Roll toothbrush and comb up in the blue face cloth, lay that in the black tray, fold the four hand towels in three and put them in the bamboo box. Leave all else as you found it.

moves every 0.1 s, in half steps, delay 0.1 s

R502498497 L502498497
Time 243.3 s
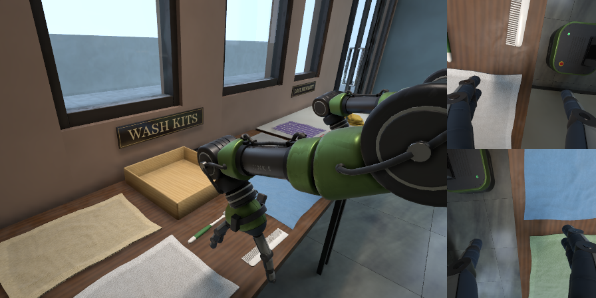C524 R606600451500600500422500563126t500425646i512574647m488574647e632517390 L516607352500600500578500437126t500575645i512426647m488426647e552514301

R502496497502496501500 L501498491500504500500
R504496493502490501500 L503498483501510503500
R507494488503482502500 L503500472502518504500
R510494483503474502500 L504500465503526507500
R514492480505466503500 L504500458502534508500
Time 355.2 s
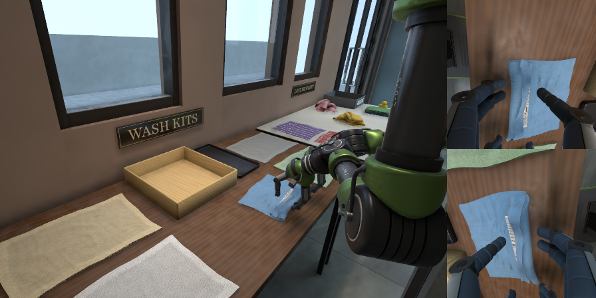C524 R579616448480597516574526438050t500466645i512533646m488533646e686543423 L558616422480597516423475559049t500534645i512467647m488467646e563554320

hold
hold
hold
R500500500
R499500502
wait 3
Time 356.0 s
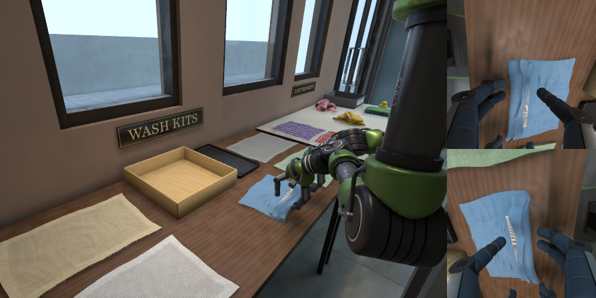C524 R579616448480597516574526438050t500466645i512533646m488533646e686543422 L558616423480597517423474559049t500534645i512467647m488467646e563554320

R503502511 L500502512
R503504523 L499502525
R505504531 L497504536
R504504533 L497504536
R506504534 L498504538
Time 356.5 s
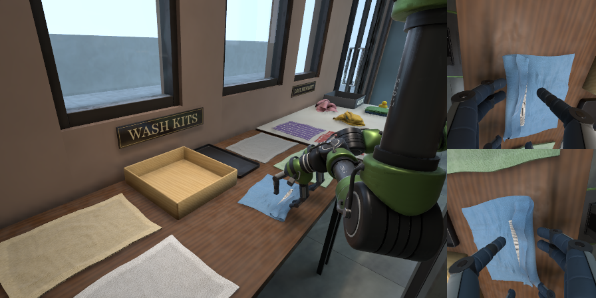C524 R580617453480597516574526438050t500466645i512533646m488533646e685543416 L558617428480597517423474559049t500534645i512467647m488467646e565555325

R505504535503500499500 L499506537
R505504535 L499504537499500502500
R504504533 L498506534
R503506523 L499508525
R502508513 L499512513
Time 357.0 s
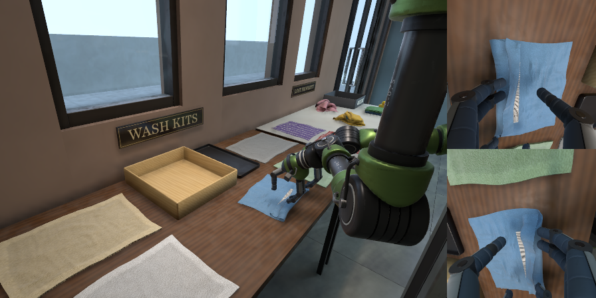C524 R581618460480597517574526438050t500466645i512533646m488533646e681544408 L558618436479597516424474559049t500534645i512467647m488467646e566556333

R501510505 L500514504
R499512502 L501514503
R500512500 L502514501
R500512500 L502514501
R502512501 L501514503
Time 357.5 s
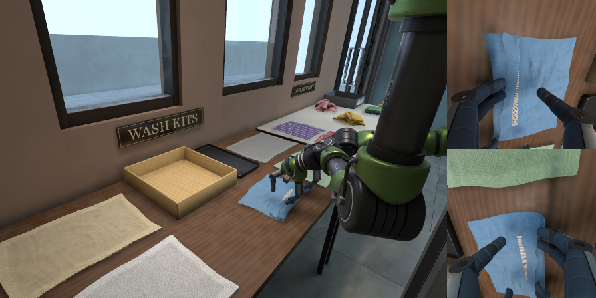C524 R581620461480597517574526438050t500466645i512533646m488533646e680545407 L558621436479597516424474559049t500534645i512467647m488467646e567556334

R501512503 L501514503
R499508502 L499510502
R496504502 L497508501
R496500502 L495500504
R495498504 L495498504
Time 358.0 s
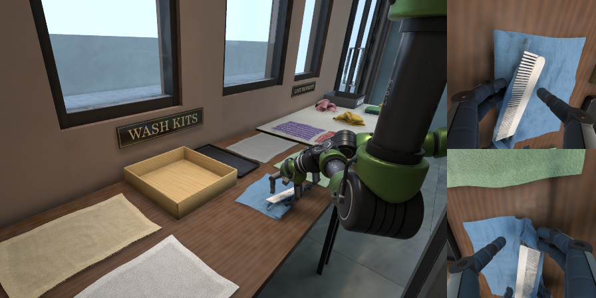C524 R580622461480597517574526438050t500466645i512533646m488533646e679545407 L557623437479597516424474559049t500534645i512467647m488467646e567556335

R495498504 L496498502
L496500502
R497500501 L497500501
hold
hold
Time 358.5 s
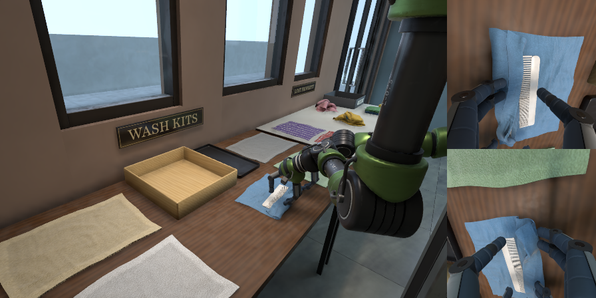C524 R579622462480597517574526438050t500466645i512533646m488533646e678546407 L557623438479597516424474559049t500534645i512467647m488467646e567556336

hold
R501494498t500504500i500496500m500496500 L501494498t500496500i500504500m500504500
R501490498t500507500i500494500m500494500 L501488498t500488500i500512500m500512500
R501484498t500508498i500494499 L502480497i500512500
R502482497t500502500i500498500m500498500 L500476496t500498500i500501500m500501500
R501480498t500504500i500496500m500496500 L499476495t500492498i500507498m500506499
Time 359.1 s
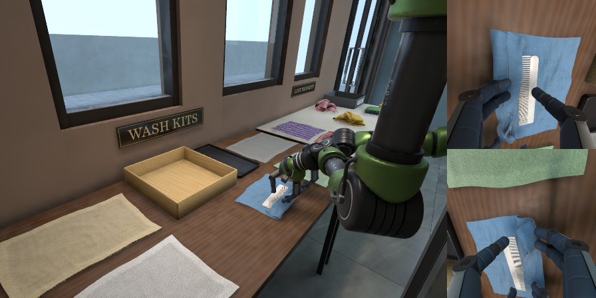C524 R579620462480597517574526438038t500473644i512528646m488528646e678545407 L557621438480597516424474559030t500524645i512477647m488477647e567556335

R503482499498500499500t500503501m500496500 L494478490499502497500t500497500i500503500m500503500
R503486507496504495500i500496500 L488482486496502495500t500491498i500508498m500507498
R502492508491506492500t500507498i500494499m500495499 L480488479493502491500t500483494i500514496m500514496
R500496512490508489500t500518493i500486496m500487496 L471494474490502489500t500498500i500502500m500502500
R501498514488508488500t500504499i500497500m500498500 L469500470489504487500t500492498i500507499m500507499
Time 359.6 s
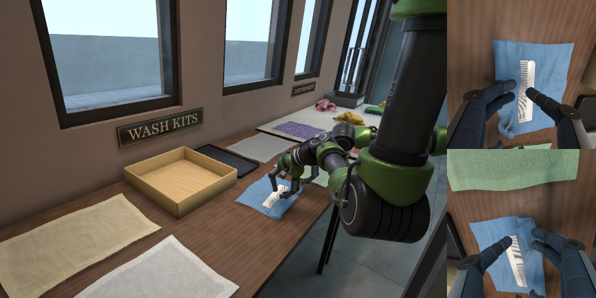C524 R580618463483598514573522436028t500478644i512523646m488523646e677546406 L554617435483598514423478561009t500512642i512486644m488485644e567556332

R500500516488506488500t500495502i500503501m500502501 L467502469489504487500t500510504i500493503m500494503
R501500517488506488500 L467502469491504488500
R501500514490508489500i500504501 L468500467491504488500
R502502513491508488500m500502501 L467500469490504489500
R502502513491508488500 L471500471490502489500i500499500m500499500
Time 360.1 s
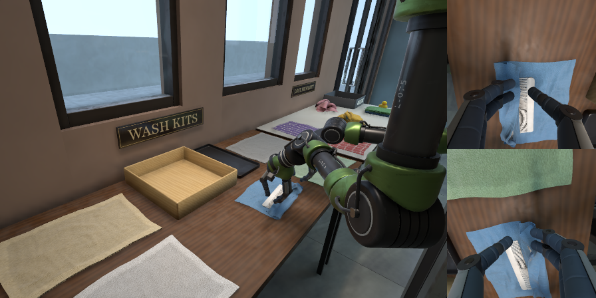C524 R580618466492600506571510430029t500477645i512523646m488522646e670549406 L547618428493600506424491564021t500520645i512481647m488481647e568556328

R502500513490506489500 L473502475490502489500
R500500512491504492500 L478502478493502491500
R502500508494504494500 L481502482494502494500
R501500505
hold
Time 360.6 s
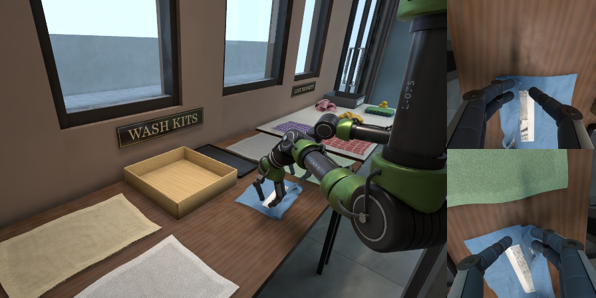C524 R581618469499600500568500427030t500476645i512523646m488523647e664551408 L542618423500600500425500566022t500520645i512481647m488481647e570555327

L499498497
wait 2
R499500497
R498500496 L499500497 B500499500
R495500492 L495500492 B500496500
R493498489 L493500489 B500494500
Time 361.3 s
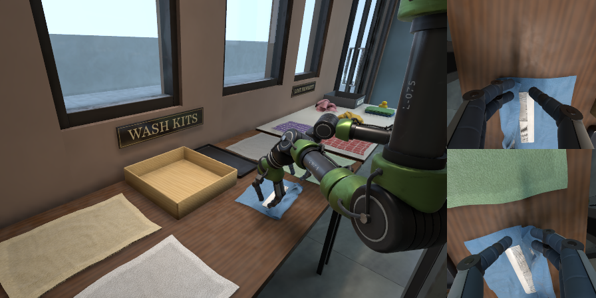C524 R581618469500600500568500427030t500476645i512523646m488523647e664551409 L542618423500600500425500566022t500520645i512481647m488481647e571555327

R490498485 L490498485 B500492500
R487498483 L487498483 B500489500
R483500478 L483498478 B500487500
R480500474 L480500474 B500486500
R479500473 L480500472 B500486499
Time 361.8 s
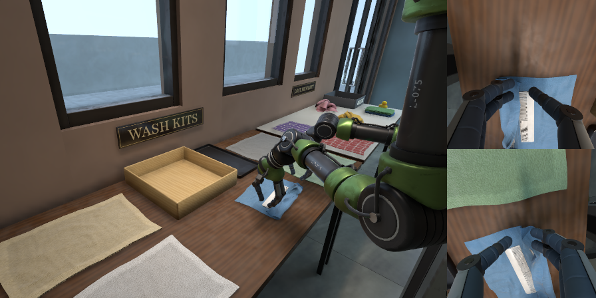C524 R581618470500600500568500427030t500476645i512523646m488523647e669552417 L542618423500600500425500566022t500520645i512481647m488481647e576555328

R478498471 L478500471 B500485499
R476500470 L478498471 B500485500
R476500470 L476498470 B500485500
R478500471 L478500471 B500485500
R481500473 L479500473 B500486500
